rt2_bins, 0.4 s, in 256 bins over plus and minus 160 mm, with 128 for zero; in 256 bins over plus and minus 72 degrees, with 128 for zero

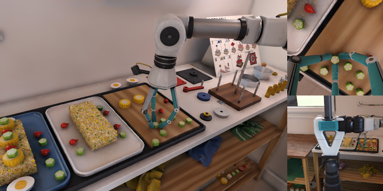R 476 -261 28, 0 1 -100, 3 -100 -1, 17, tips 0 -15 199, 13 7 200, -13 8 200. Camera 112 162 458, 61 -60 -51, -66 -75 9

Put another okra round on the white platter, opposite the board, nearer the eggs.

0 133 133 162 128 128 126 252 128 128 128 128 128 128 128 128 128
